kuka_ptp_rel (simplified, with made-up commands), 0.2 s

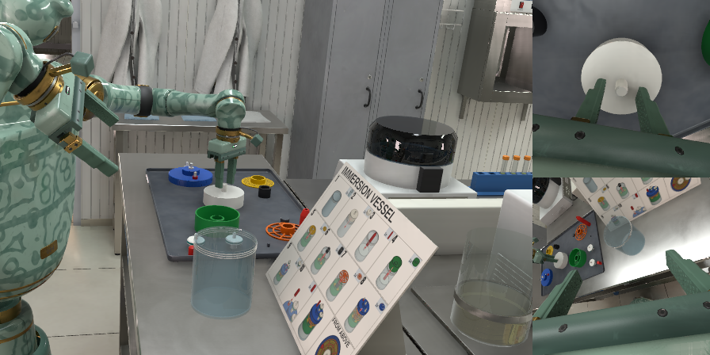R joints 72 52 -9 125 -125 124 3, 419 -226 1241, 48 59 -65, 44 -80 -40, 110. L joints -4 77 16 110 -142 121 -43, 368 496 949, 0 0 -100, -31 -95 0, 40. Torso joints 310. Base. Camera 900 -1082 1522, -24 92 -31, 96 28 9

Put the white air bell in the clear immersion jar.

R: PTP_REL {A1 -0.09, A2 0.03, A3 0.09, A4 0.07, A5 0.02, A6 -0.01, A7 0.01}
L: PTP_REL {A1 0.07, A2 -0.22, A3 0.07, A4 0.06, A5 -0.34, A6 0.31, A7 -0.21}
